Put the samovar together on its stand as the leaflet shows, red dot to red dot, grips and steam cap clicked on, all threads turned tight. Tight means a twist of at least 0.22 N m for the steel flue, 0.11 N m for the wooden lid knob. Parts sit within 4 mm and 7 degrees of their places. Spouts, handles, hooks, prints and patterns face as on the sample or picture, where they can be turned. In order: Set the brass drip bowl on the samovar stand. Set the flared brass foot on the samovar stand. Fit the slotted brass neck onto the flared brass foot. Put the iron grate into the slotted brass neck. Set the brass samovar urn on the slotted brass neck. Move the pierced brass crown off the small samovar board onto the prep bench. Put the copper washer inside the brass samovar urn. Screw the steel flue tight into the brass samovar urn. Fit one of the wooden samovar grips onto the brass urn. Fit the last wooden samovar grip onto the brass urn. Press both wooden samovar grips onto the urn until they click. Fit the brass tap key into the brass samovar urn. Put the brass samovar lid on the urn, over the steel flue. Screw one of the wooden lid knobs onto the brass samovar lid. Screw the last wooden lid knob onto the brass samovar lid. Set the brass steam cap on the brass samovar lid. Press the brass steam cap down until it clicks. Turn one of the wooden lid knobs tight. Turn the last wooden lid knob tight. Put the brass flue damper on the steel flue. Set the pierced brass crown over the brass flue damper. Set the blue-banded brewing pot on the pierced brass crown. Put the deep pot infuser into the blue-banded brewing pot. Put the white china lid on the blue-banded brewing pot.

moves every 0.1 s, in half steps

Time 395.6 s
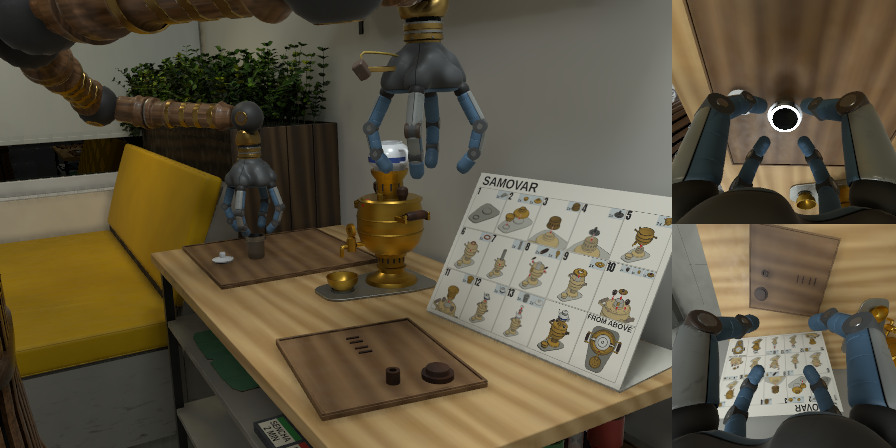C512 R533530494500600500532500595100t500440679i560500679m500560679r440500679e498473397 L444588653499600500532500595071t500546679i545500679m500455679r455500679e342507672

hold
hold
hold
L498508500
L500518500500500498500
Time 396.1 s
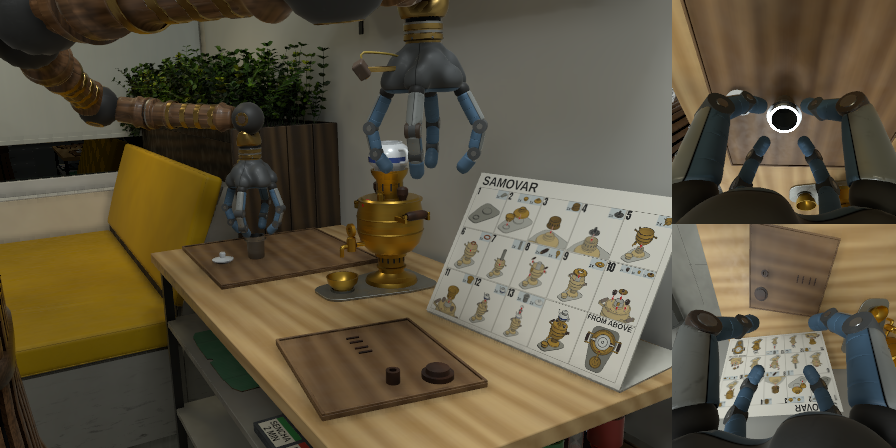C512 R533530494500600500532500595100t500440679i560500679m500560679r440500679e498473397 L444590652500600500532500595071t500546679i545500679m500455679r455500679e342508672

L500522498
L498520499t500497500i497500500m500503500r503500500
L498514500t500492500i492500500m500509500r508500500
L498506500t500488500i488500500m500512500r512500500
Lt500489500i488500500m500511500r512500500
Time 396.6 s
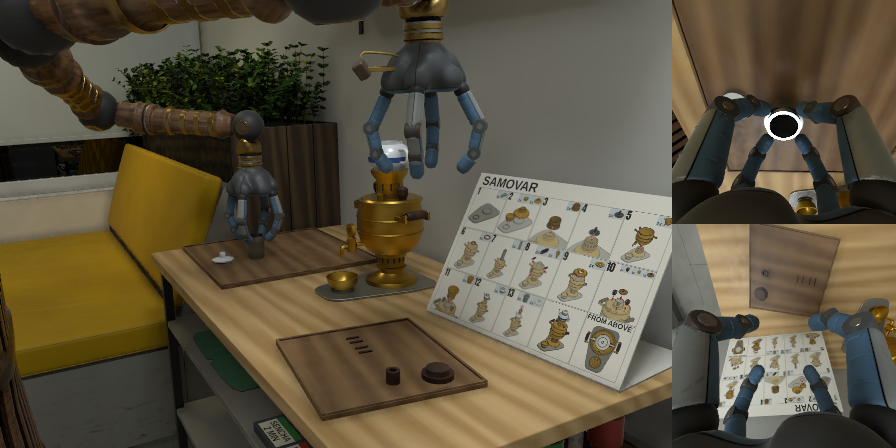C512 R533530494500600500532500595100t500440679i560500679m500560679r440500679e498473397 L444594652500600500532500595056t500538679i539500679m500462679r461500679e342510671

Lt500496499i494500498m500507498r506500498
Lt500496498i493500497m500508497r506500497
hold
Li496500498m500504498
hold
Lr503500499
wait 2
L500486498
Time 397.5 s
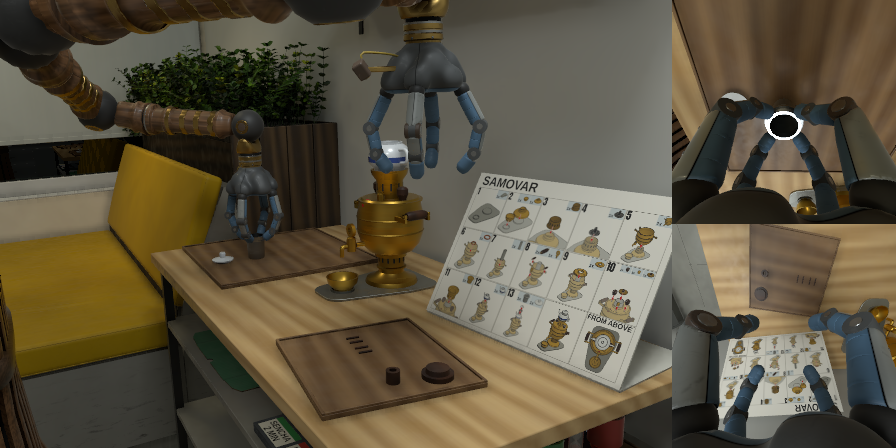C512 R533530494500600500532500595100t500440679i560500679m500560679r440500679e498473397 L444593652500600500532500595047t500534678i533500678m500467678r467500678e342510671

L503468495
L515452486t500496498i495500498m500505498r504500498
L529444477501500498500i494500498m500506498r506500498
L543438465t500495497i493500497m500507497r507500497
L551434457501500498500t500494497i492501497m500509496r508501497e562472510
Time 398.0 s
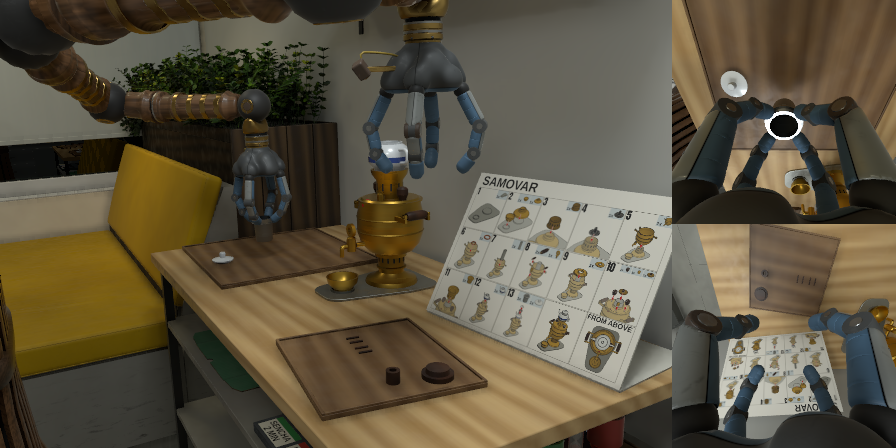C512 R533530494500600500532500595100t500440679i560500679m500560679r440500679e498473397 L452579646502600501532499595046t500533677i533500677m500467678r467500678e348506673

L557432454503500495500i491501496m500510496r509501496e568468509
L557432456503500495500t500493497i490501496m500511495r510500496
L557432454503500493500t500492497i489500496r511500496
L557432454503500493500t500491496i488500495m500512494r512500495
L557432454503500493500i487500495m500513494r513500495
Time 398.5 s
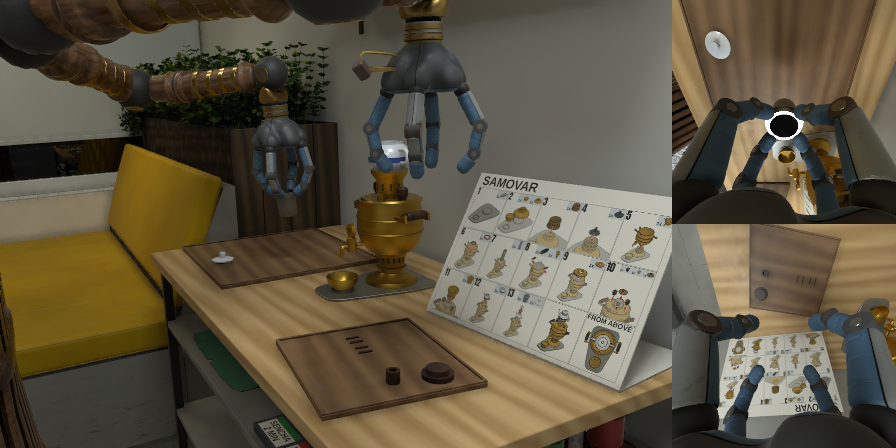C512 R533530494500600500532500595100t500440679i560500679m500560679r440500679e498473397 L467562635507600503532495595045t500533677i532500677m500468677r468500677e367498674

L557432456503500493500t500490496i486500494m500514494r514500494
L555432456503500495500t500489495i485500494m500515493r515500493
L557434454503500495500t500488494i484500493m500517492e573462489
L557432454503500493500r516500493e572460485
L555432456503500493500e572462481
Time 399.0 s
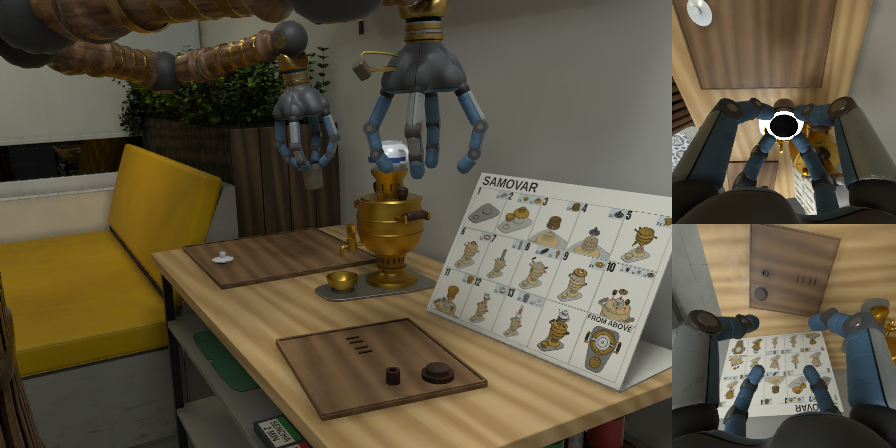C512 R533530494500600500532500595100t500440679i560500679m500560679r440500679e498473397 L485541621512599507531490594044t500532677i532500677m500468677r469500677e387488671

L555432456503500493500e567462480
L555432454503500493500e568462476
L555432456503500493500e569458471
L557434456503500493500
L557432456503500493500
